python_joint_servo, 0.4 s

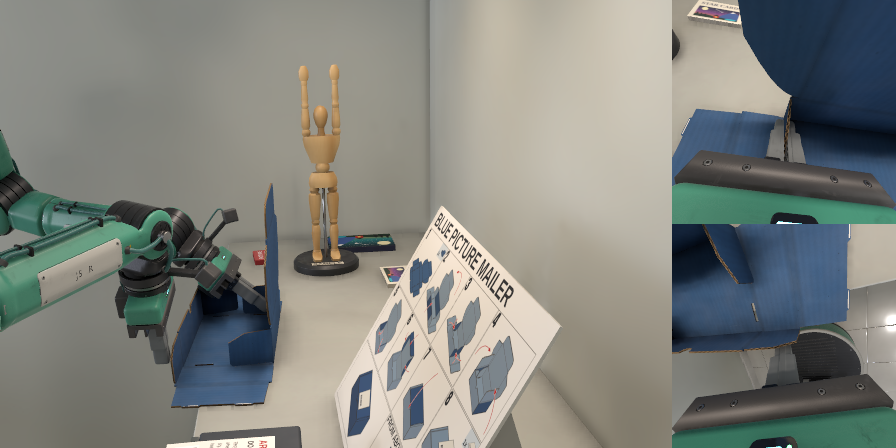R joints 26 26 -59 102 41 -80 61, 453 -48 816, 4 26 -97, -7 -96 -26, 0. L joints 4 21 -29 94 -6 -43 35, 600 199 793, 76 -7 -65, -9 -100 0, 2. Torso joints 778. Base. Camera 625 -1089 1266, 8 96 -25, 99 -9 -3
right.servo_j([0.448, 0.449, -1.028, 1.779, 0.718, -1.392, 1.073])
right.gripper.move(0.000)
left.servo_j([0.069, 0.359, -0.498, 1.638, -0.100, -0.751, 0.604])
left.gripper.move(0.002)
torso.move(0.778)
base.move(0.000, 0.000, 0.000)

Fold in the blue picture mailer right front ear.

right.servo_j([0.520, 0.386, -1.007, 1.623, 0.772, -1.380, 0.989])
left.servo_j([0.061, 0.342, -0.490, 1.602, -0.135, -0.704, 0.622])
left.gripper.move(0.000)
